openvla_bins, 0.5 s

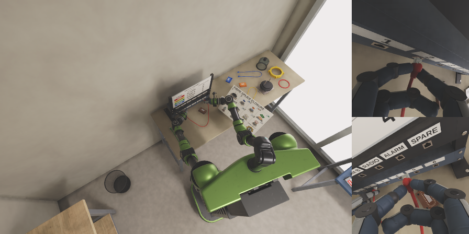R 280 -147 1766, -51 -9 86, 85 -20 49, 0, tips 0 -14 147, 12 8 143, -12 -22 97. L 84 -37 1847, 18 -27 95, 63 -71 -32, 0, tips 0 16 148, 12 -5 141, -12 21 97. Base. Camera 2552, -5 -44 -89

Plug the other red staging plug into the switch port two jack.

128 128 128 128 128 128 1 128 128 128 128 128 128 128 128 128 131 125 129 127 112 96 0 128 128 128 128 128 128 128 128 128 128 128 128
